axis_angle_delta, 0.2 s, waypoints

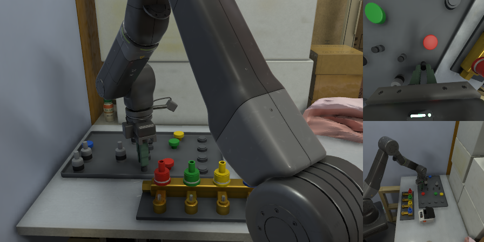R 578 99 788, 0 -1 -100, -100 -9 1, 14. Base. Camera -186 249 1228, 87 -30 -39, -33 -94 -1

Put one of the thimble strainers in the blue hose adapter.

position: 0.0 0.0 1.5; gripper: 1.0
base: 0.0 0.0 0.0
